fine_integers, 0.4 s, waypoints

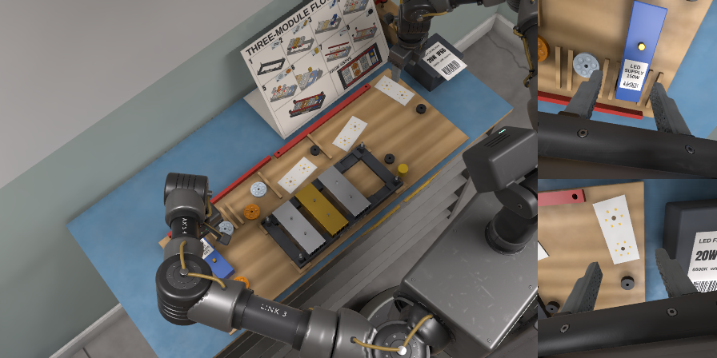R 533 -426 114, 0 0 -100, 1 -100 0, 64. L 590 289 113, 0 0 -100, 10 100 0, 57. Base. Camera 40 470 1499, 35 -26 -90, -73 -68 -9
53293,-42580,11378,-31387,-224,4,6373,58956,28857,11319,-1538,-31364,-76,5671,0,0,0

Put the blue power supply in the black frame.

55762,-39320,11417,-31364,-1140,29,6373,57062,32277,11286,-590,-31393,-75,5671,-1,0,-634
